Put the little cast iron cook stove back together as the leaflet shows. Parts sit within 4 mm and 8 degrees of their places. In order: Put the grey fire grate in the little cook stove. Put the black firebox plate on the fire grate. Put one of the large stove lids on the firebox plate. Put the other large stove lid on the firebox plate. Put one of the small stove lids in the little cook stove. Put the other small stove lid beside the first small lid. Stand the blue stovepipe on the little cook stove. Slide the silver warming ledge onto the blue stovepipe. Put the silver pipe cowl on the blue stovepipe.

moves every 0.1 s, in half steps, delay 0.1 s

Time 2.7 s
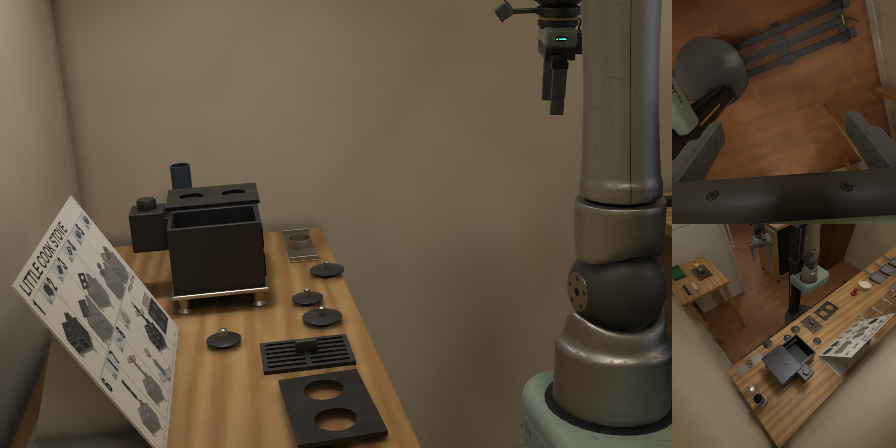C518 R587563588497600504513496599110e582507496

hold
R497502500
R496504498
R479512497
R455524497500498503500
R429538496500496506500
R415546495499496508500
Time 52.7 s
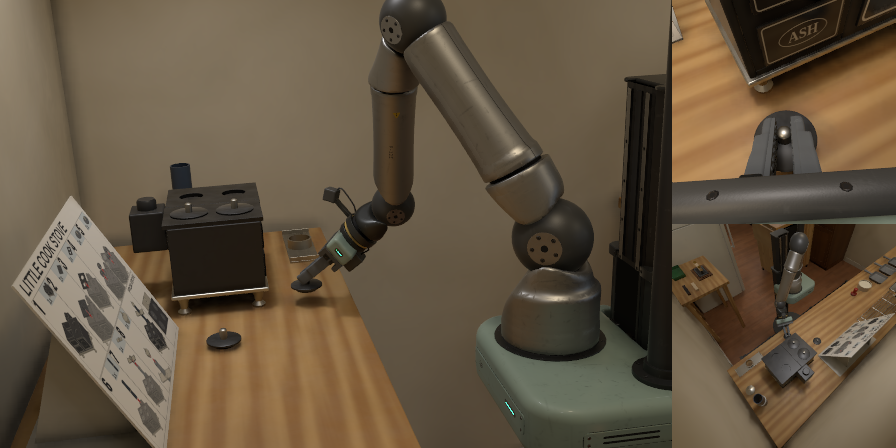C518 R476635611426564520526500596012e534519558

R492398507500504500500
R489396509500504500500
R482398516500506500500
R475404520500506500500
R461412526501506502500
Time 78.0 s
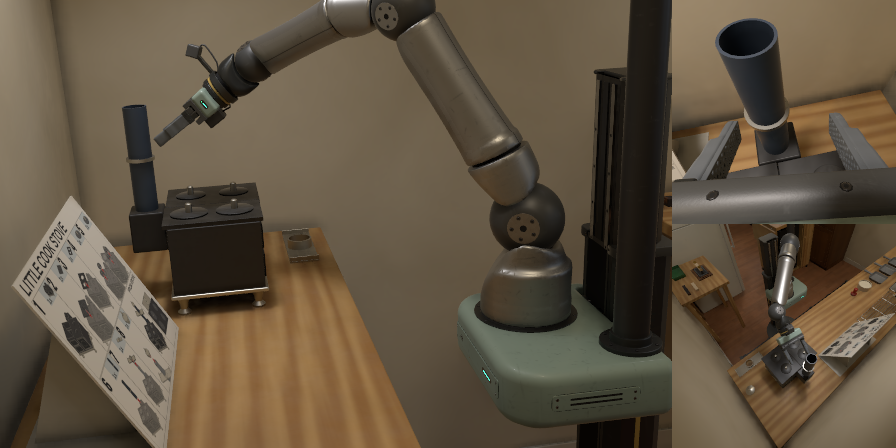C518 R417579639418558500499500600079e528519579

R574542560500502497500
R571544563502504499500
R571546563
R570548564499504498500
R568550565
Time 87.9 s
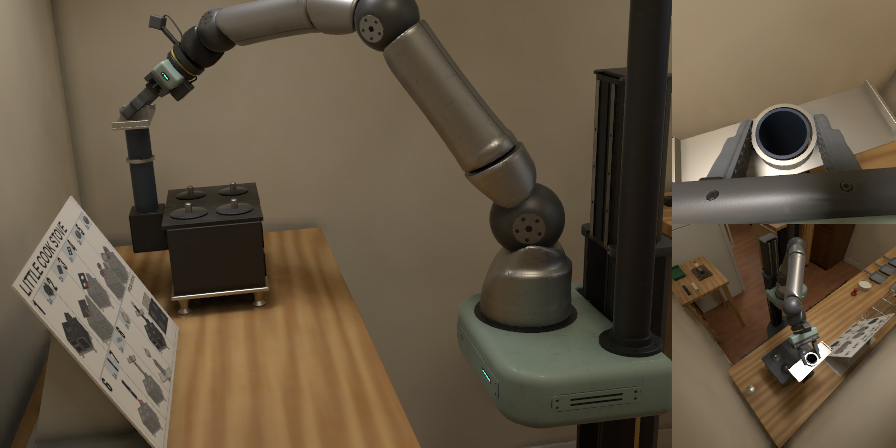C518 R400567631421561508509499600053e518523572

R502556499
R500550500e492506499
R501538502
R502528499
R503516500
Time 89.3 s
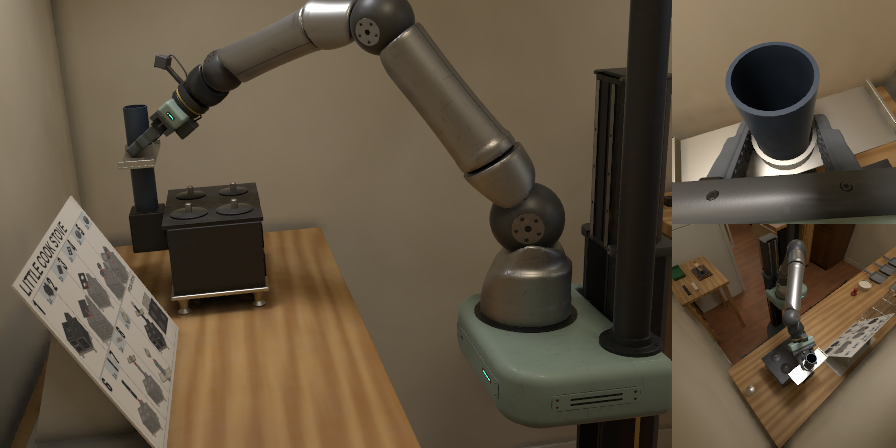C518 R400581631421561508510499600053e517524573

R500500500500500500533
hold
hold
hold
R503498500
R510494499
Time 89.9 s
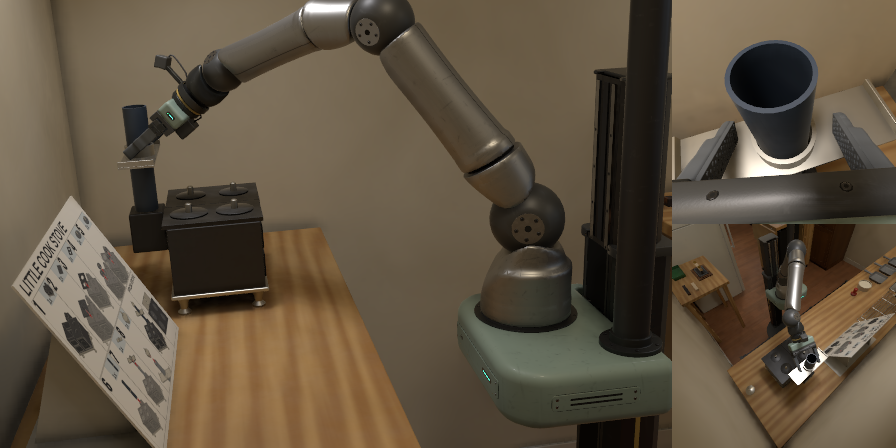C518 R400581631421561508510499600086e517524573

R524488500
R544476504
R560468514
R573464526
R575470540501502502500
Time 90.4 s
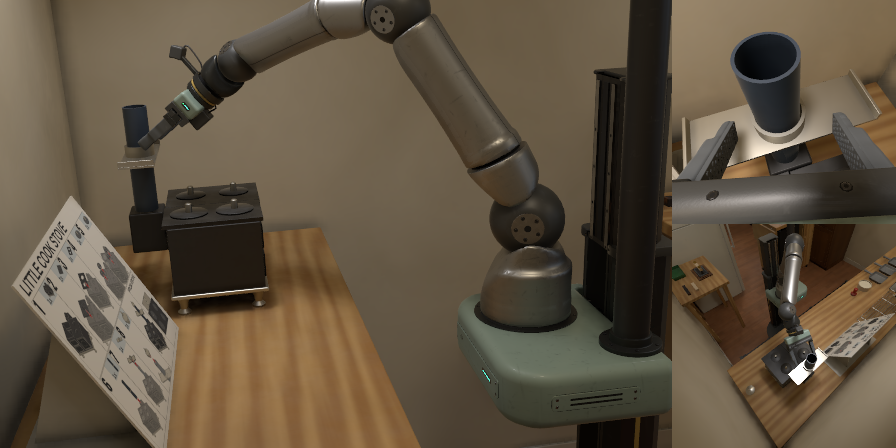C518 R411575633421561508509499600086e527518572

R567482555
R554498567500502500500
R540514582
R531526590498502501500
R522538592498504501500
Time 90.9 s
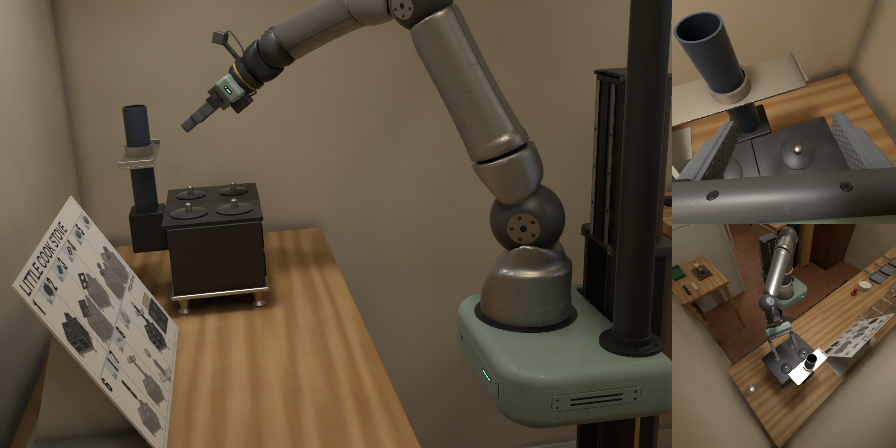C518 R427574651421560510511499599086e530518580

R518546590
R514554589501502502500
R511558586501504502500
R509560583
R508564578500504503500
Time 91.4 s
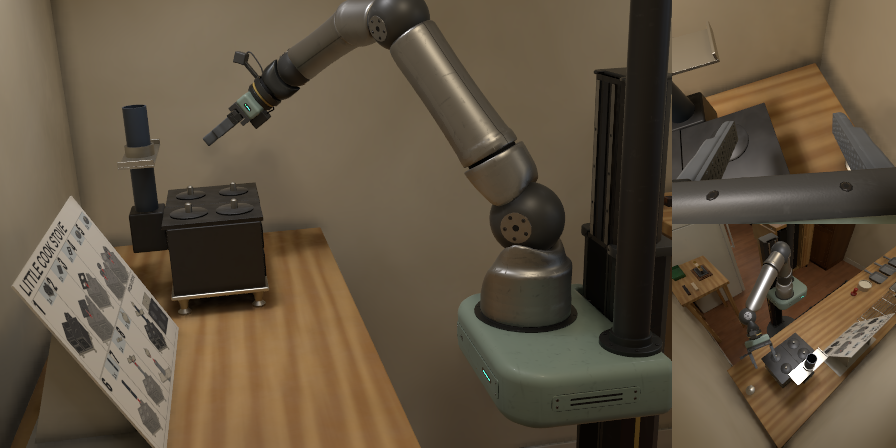C518 R431588675420559512514499599086e522529596

R509570577
R507574571
R506578567501504502500
R507582563
R506584556500504503500
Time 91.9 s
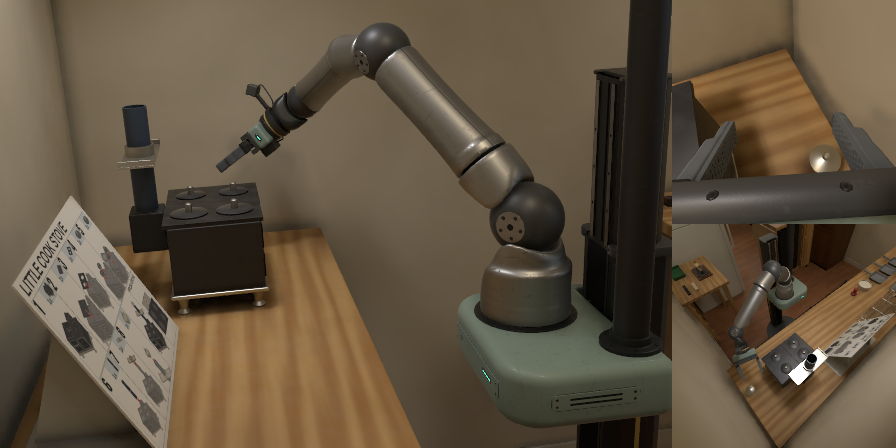C518 R433608695420558514517499599086e517544612

R505590549e484564546
R505590539
R504586529500502500500
R503572519
R499556508
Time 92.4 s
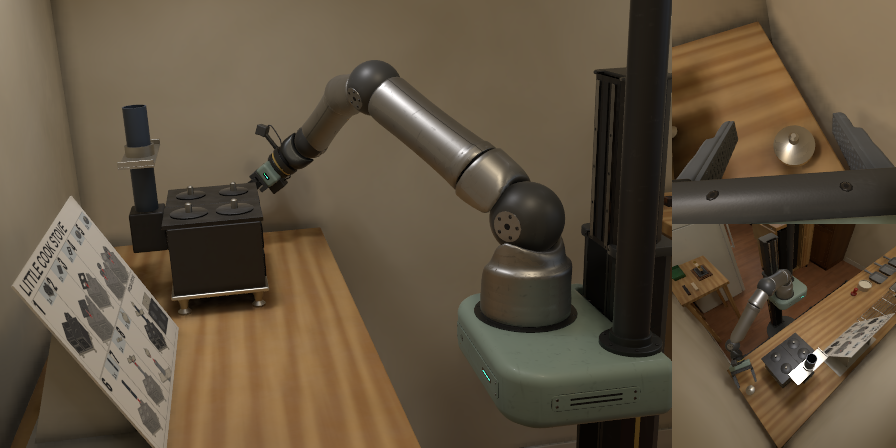C518 R435632706420558515519500598086e514560623

R500538503
R501524502
hold
hold
hold
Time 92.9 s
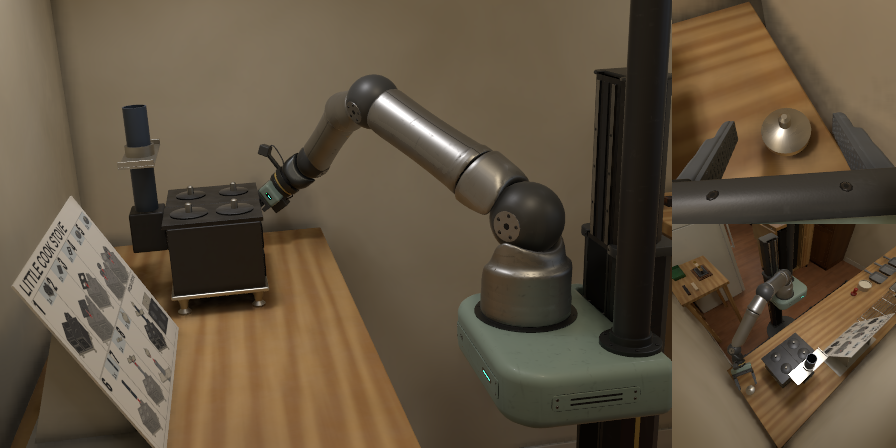C518 R435640707420558515519500598086e514563625

hold
R496504501
R490508504
R481516503
R479522503
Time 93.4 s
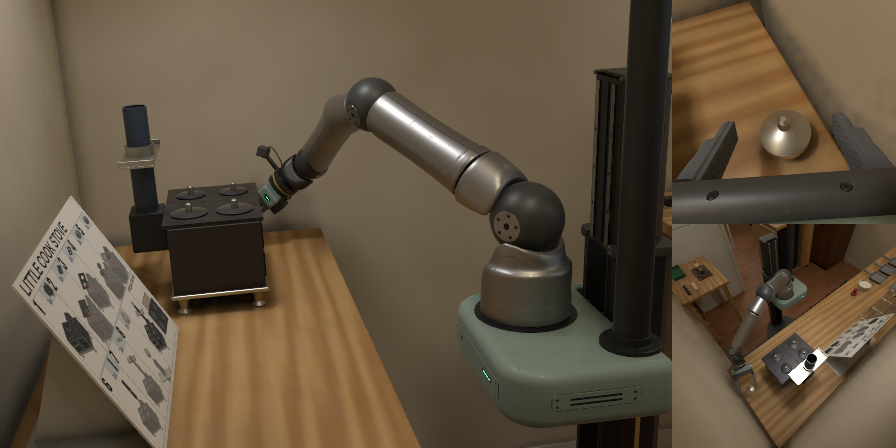C518 R432642708420558515519500598086e513566626

R479528503500502500500
R484528503
R489526502
R494524502
R497520500
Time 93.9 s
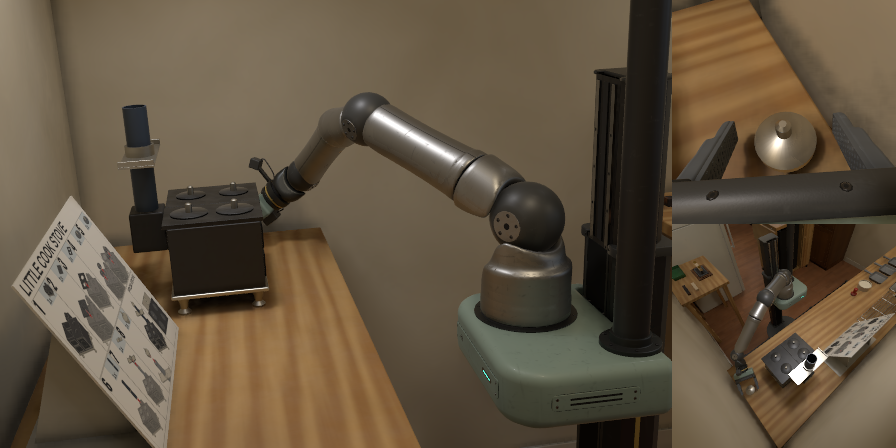C518 R429649708420558516520500598086e511572627

R498514501
R500508500
hold
R500500500
R500500500500500500460
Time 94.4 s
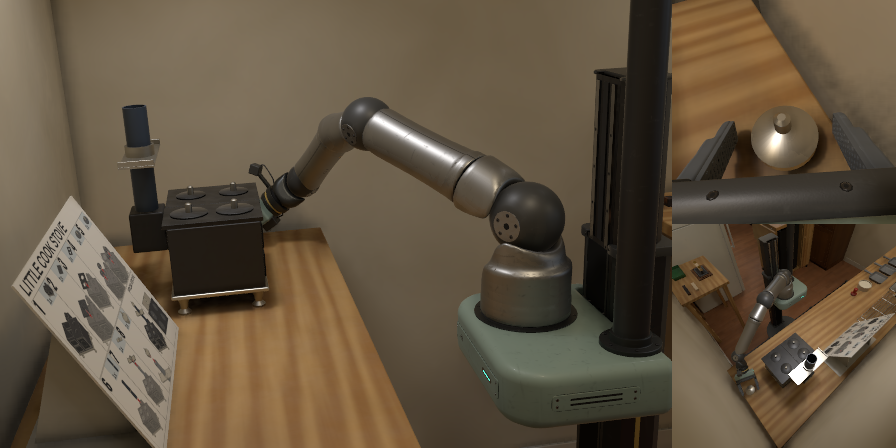C518 R428651708420558516520500598085e511574628

R500500500500500500460
R500500500500500500460
R500500500500500500490
R500500500500500500490
R500500500500500500490
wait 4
R500488500
R500472500
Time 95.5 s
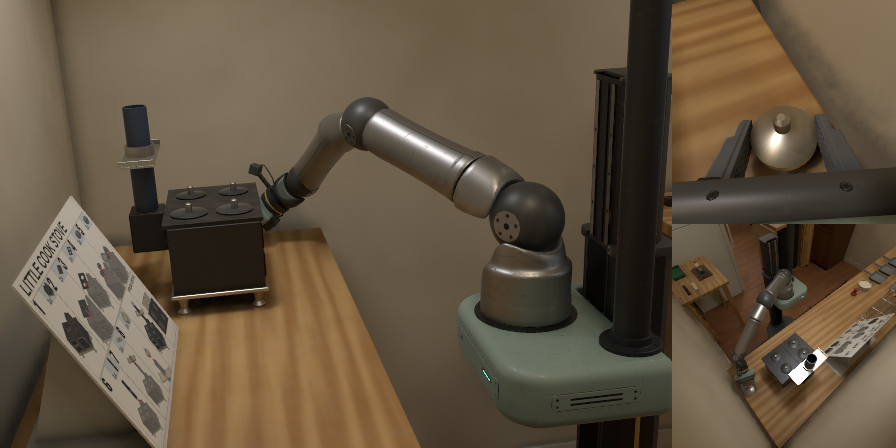C518 R428651708420558516520500598055e511573628

R499448496
R496428493
R494408487e499448472
R491398481e498442464
R487394477e502442463
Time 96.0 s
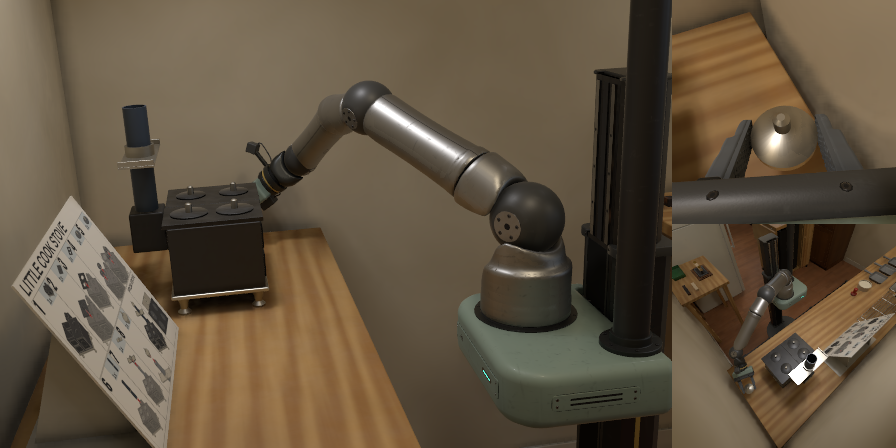C518 R427632706420558516520500598055e511561621

R485394471e504442462
R485398468e503446460
R482398465e504450459
R480400462e504454459
R479402458e506458458
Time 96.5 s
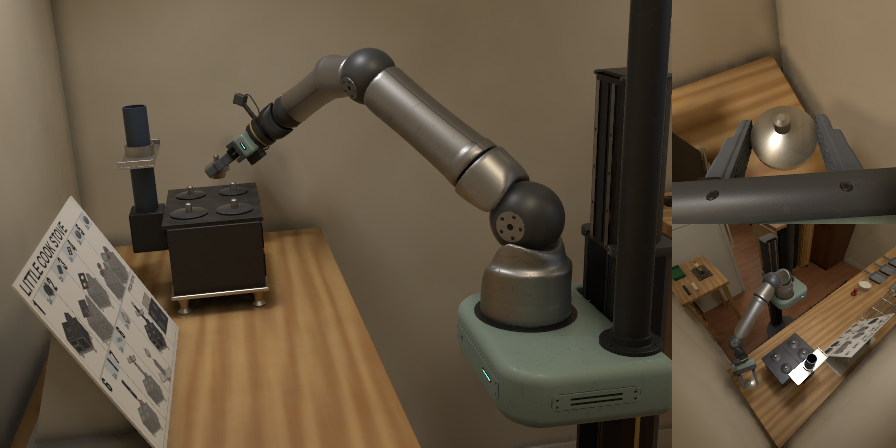C518 R423601696420558516520500598055e512546610

R478404453e504460456
R478406450e504462456
R477408446e504464456
R475410442e504468456
R473416436e504470454
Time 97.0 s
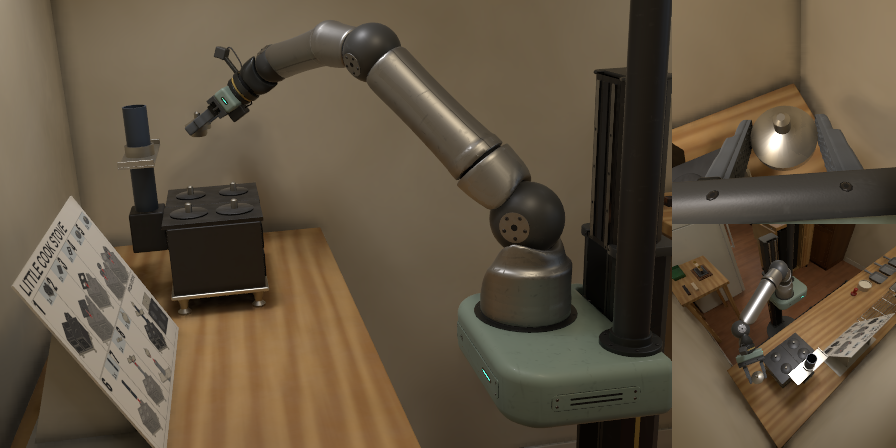C518 R417577684420558516520500598055e514536598

R472420432e504472454
R472426426e504474454
R471432422e505474451
R470442414e505476448
R469452407e506476444
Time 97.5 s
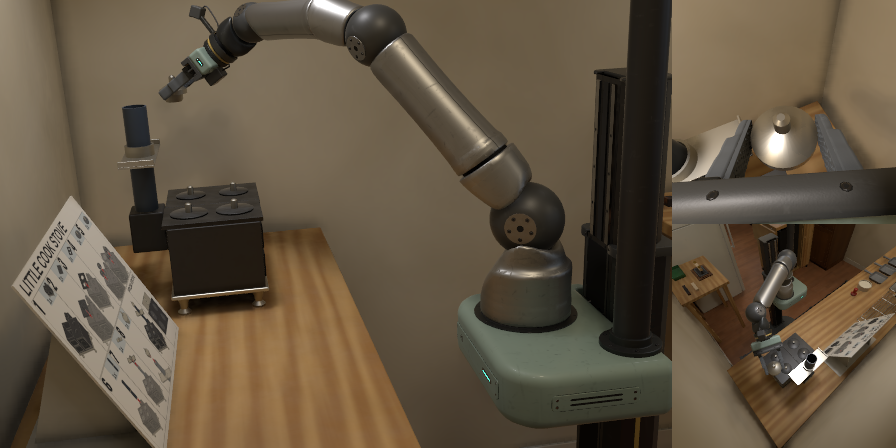C518 R408556661420558516520500598055e515528584

R469468404
R472480405
R477496416
R483504435
R488510452500498500500
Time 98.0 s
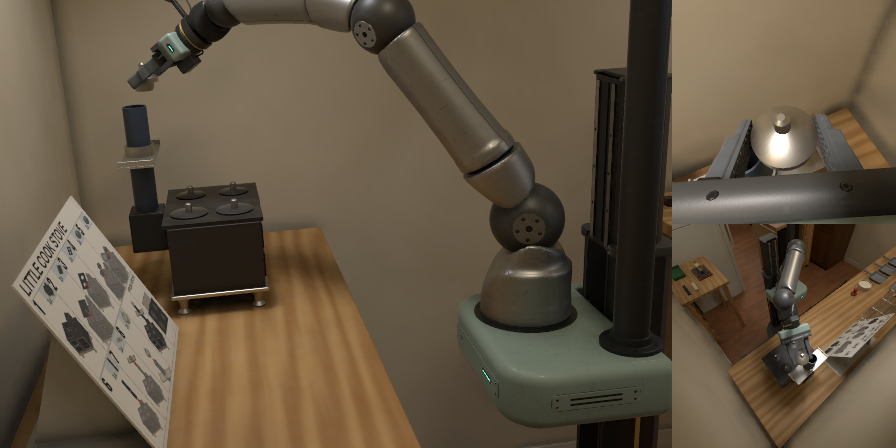C518 R402551639420558516520500598055e517523570

R491508465
R493508474
R496506480
R498504489
hold
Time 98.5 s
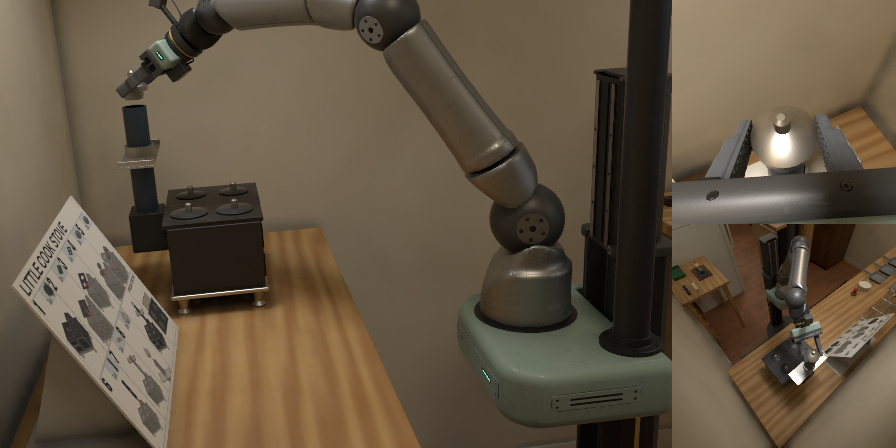C518 R399553631420558516519500598055e518522567

hold
hold
R500504500
R500508500
R501512502
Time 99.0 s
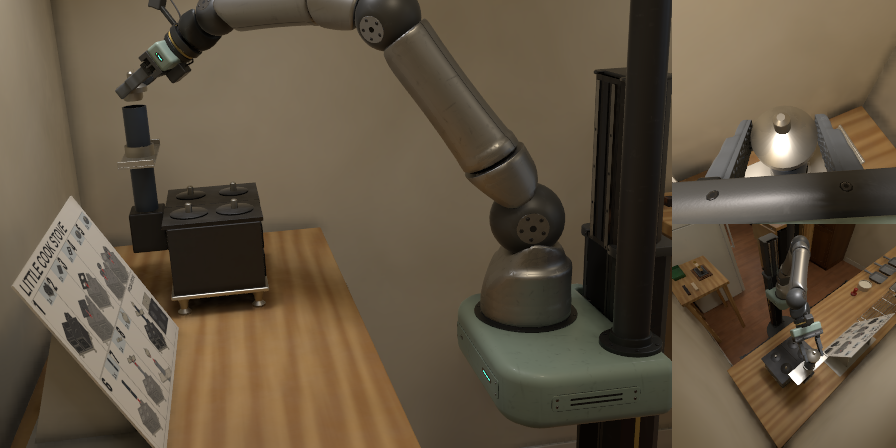C518 R399554631420558516519500598055e518522567

R501516502498502501500
R501516502
R500514500
R500514500
R502516499
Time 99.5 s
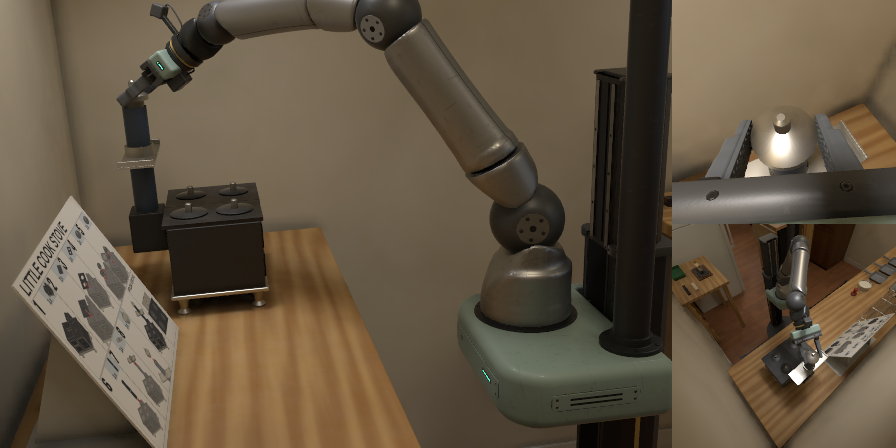C518 R399558631420557516520501598055e519522567

R502512499
R500506500
R500504500
R500502500
R500502500
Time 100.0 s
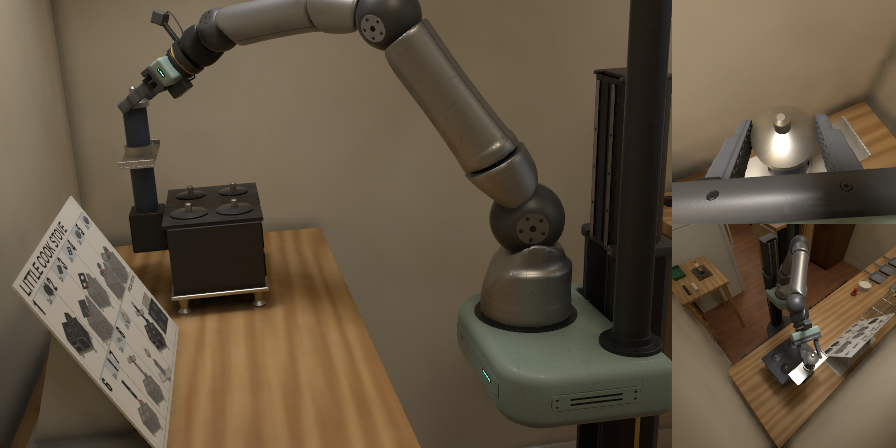C518 R400560631419557516520501598055e519522567

hold
R500502500500500500531
hold
hold
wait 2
R509496498
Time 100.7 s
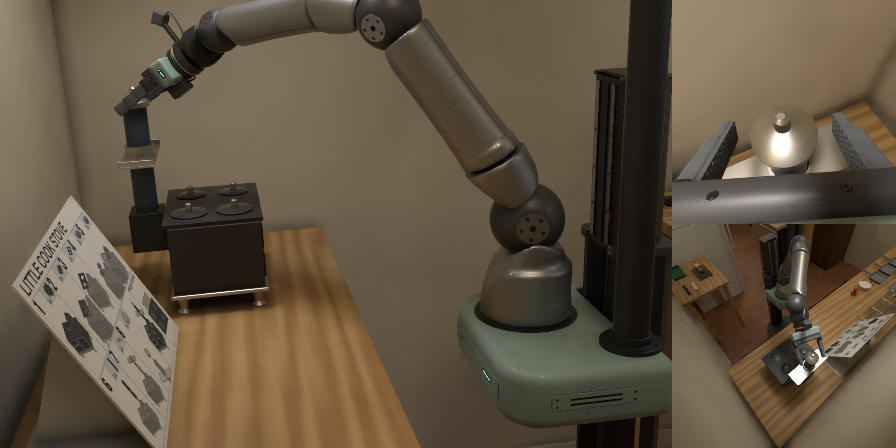C518 R400561631420557516520500598086e519522567

R521492497
R540482494
R555476489
R565470486
R566464487
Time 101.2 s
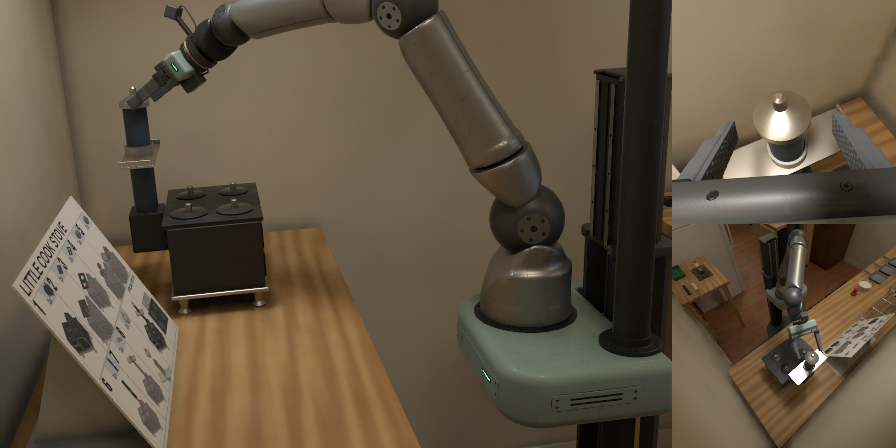C518 R410556629419557516520501598086e530515564

R569454487
R572446485
R568446486
R555454489
R537468494
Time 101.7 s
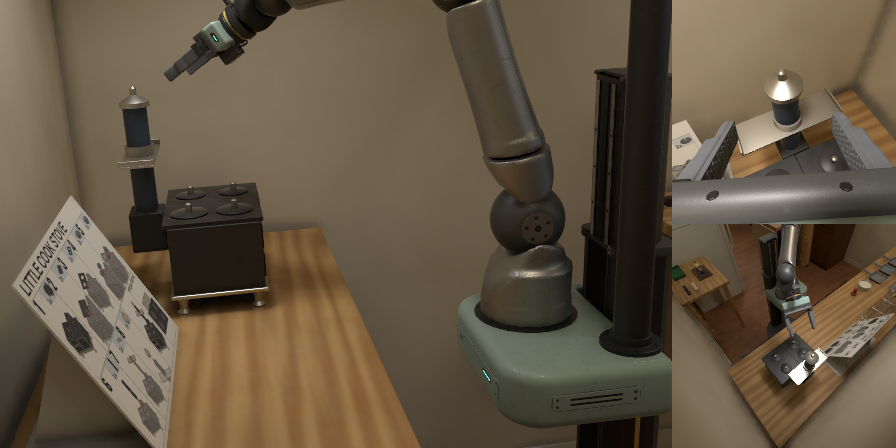C518 R428543625419557516520500598086e550509563

R523480496
R509492498
R503498500
hold
hold
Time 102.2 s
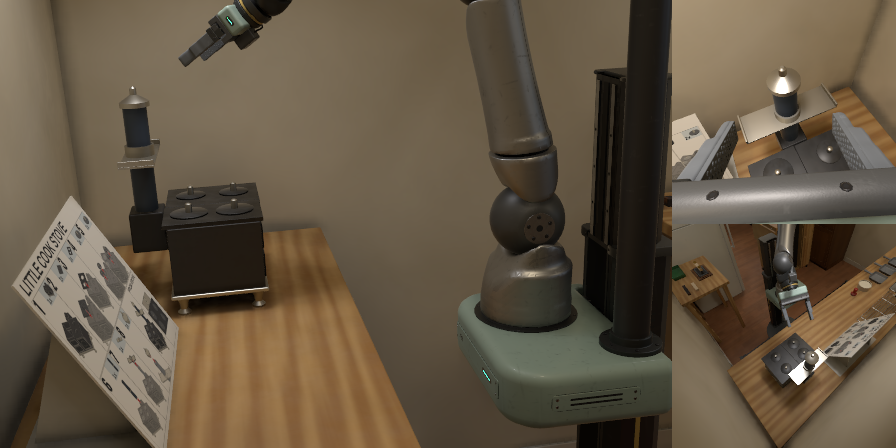C518 R433539625420557516520500598086e554508563

hold
hold
hold
hold
hold
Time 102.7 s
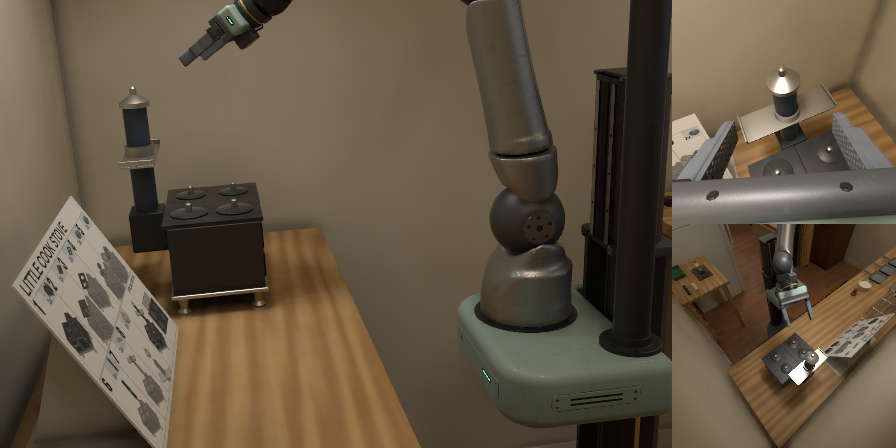C518 R433539625420557516520501598086e554508563

hold
hold
hold
hold
hold
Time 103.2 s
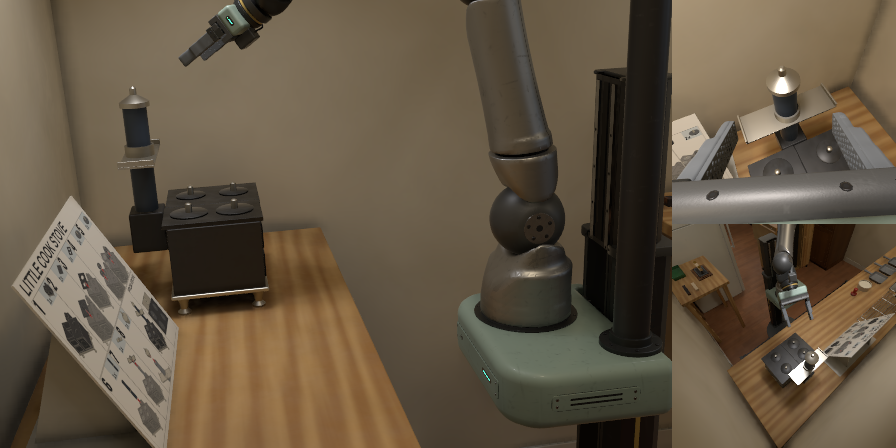C518 R433539625420557516520501598086e554508563

done
